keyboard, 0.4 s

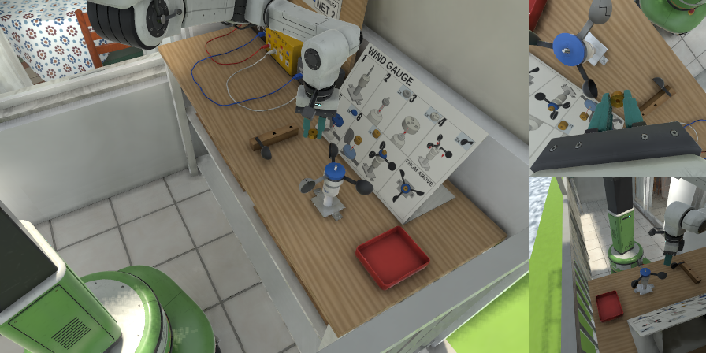R 125 661 693, 0 100 0, -99 0 16, 23. Base. Camera 842, 0 77 64, 100 0 0

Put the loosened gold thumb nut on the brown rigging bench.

> a27 f83 w53 e27 x23
